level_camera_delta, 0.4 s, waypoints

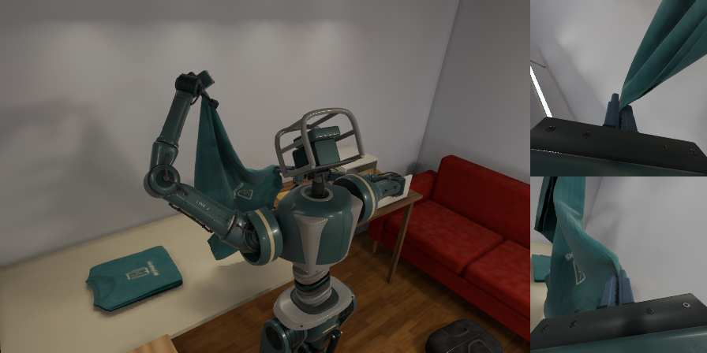R 94 731 1484, -99 -2 15, 13 -63 76, 4. L -207 320 1283, 5 24 97, -80 59 -11, 2. Base. Camera 1944, 2 46 89, 100 -5 0

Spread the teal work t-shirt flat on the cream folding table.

R509476511509505494496 L488508494497498501498 B500500500
